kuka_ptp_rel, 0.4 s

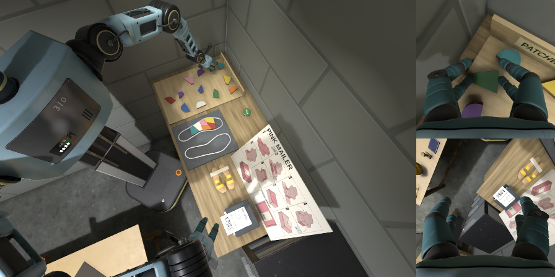R joints 76 23 -70 74 -106 100 138, 552 -112 358, 0 0 -100, 0 100 0, 112, tips 19 -66 131, 19 66 131, -19 66 131, -19 -66 131. L joints 24 76 -112 59 -3 -18 -93, 148 742 36, 10 58 -81, 98 -18 0, 44, tips 19 29 131, 19 -30 131, -19 -32 132, -19 31 131. Torso joints 916. Base. Camera 561 -11 975, -20 30 -93, 89 45 -5

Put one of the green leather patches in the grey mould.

R: PTP_REL {A1 -0.01, A2 0.04, A3 0.01, A4 0.06, A5 0.01, A6 0.00, A7 0.01}
L: PTP_REL {A1 2.71, A2 4.27, A3 -0.58, A4 5.79, A5 2.43, A6 -1.35, A7 -3.70}
L: GRIP(38.5)
L: SET_thumb({thumb_x 0.0, thumb_y -0.6, thumb_z -1.0})
L: SET_index({index_x 0.0, index_y 0.9, index_z 0.0})
L: SET_middle({middle_x 0.0, middle_y 1.4, middle_z -0.9})
L: SET_ring({ring_x 0.0, ring_y -1.4, ring_z -0.9})
